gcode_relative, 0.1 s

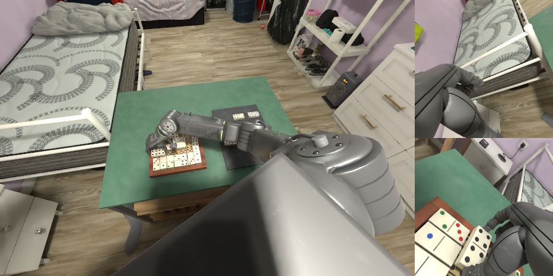R 516 -52 782, 0 -1 -100, 42 91 -1, 37, tips 13 6 105, 13 74 105, 6 38 53, -8 35 47, -18 35 43. L 434 365 1134, 0 0 -100, -100 0 0, 81, tips 13 10 103, 18 -89 104, 3 -90 105, -11 -90 102, -24 -88 86. Base. Head -35 57. Camera 111 -38 1417, 45 -31 -84, -57 -82 0

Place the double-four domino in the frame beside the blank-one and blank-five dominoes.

T1 G91 G1 X0.8 Y-0.6 Z-0.1 A0.0 B0.0 C0.0 S22.2
